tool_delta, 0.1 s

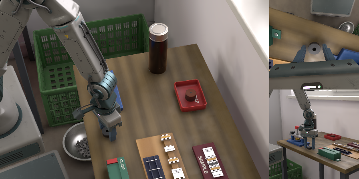R -105 1164 850, 1 100 0, -57 0 82, 49. Base. Camera 1180, -1 75 66, 100 2 0

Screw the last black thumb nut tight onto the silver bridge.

R500500500500500500460
